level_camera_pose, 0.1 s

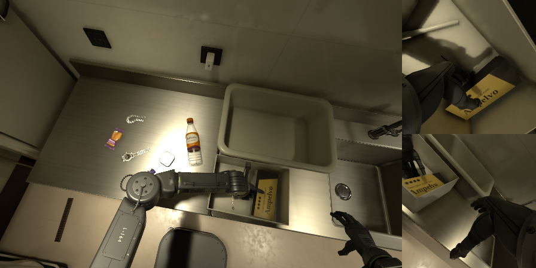R 475 683 -60, 0 100 0, 8 0 100, 81, tips 13 -18 100, 18 96 101, 4 96 102, -11 96 99, -24 94 81. L 267 810 81, 89 40 -21, 38 -92 -14, 47, tips 13 -11 104, 18 -71 105, 3 -72 105, -10 -72 102, -23 -75 91. Base. Camera 1666, 4 92 38, 100 -5 0
R619671235500600500508500600081t500500500i500500500m500500500r500500500l500500500 L567703270589540479538408486047t500500500i500500500m500500500r500500500l500500500 B500500500

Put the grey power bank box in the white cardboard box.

Rt501501500i500500499 L561694272587541473536410476047i499501500r500503500l500504500
